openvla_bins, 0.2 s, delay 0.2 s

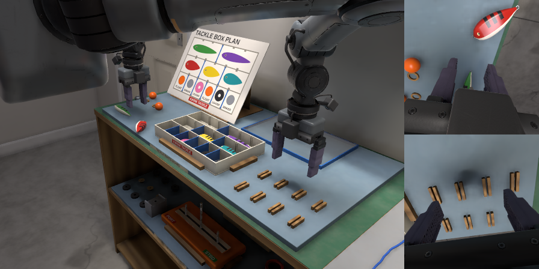R 219 64 797, -1 89 45, 63 36 -69, 93. L -227 -113 1159, 0 90 44, -78 28 -56, 44. Base. Camera 510, 1 -89 -45

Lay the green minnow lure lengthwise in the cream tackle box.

128 128 128 128 128 128 251 105 119 152 128 128 128 119 128 128 128
